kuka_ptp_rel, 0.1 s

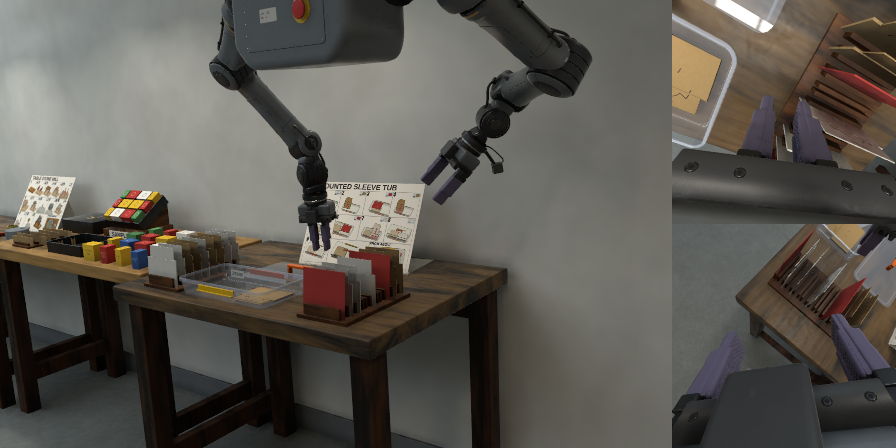R joints 55 15 -77 74 -70 8 -12, 389 71 1141, -39 56 -74, 53 79 32, 94. L joints 44 63 -96 82 -35 -14 -52, 359 463 958, 9 1 -100, 44 -90 3, 22. Torso joints 748. Base. Camera -917 -1040 1398, 65 73 -19, 74 -67 -6

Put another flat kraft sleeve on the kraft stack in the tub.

L: PTP_REL {A1 0.29, A2 -3.02, A3 3.28, A4 -2.44, A5 -4.95, A6 -0.17, A7 11.46}
